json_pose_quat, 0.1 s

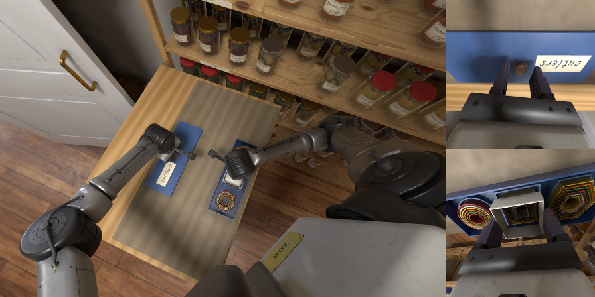R 264 -157 88, 0 0 -100, 43 -90 0, 74. L 499 -34 60, 0 0 -100, -26 97 0, 39. Base. Camera 199 -35 795, 23 -21 -95, -67 -74 0
{"right": {"position": [0.264, -0.157, 0.088], "rotation": [0.000, -0.975, -0.220, -0.001], "gripper": 0.074}, "left": {"position": [0.499, -0.034, 0.060], "rotation": [0.000, 0.129, -0.992, 0.001], "gripper": 0.039}, "base": [0.000, 0.000, 0.000]}

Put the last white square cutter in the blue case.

{"right": {"position": [0.262, -0.157, 0.070], "gripper": 0.061}, "left": {"position": [0.500, -0.034, 0.046], "rotation": [0.000, 0.125, -0.992, 0.000]}}
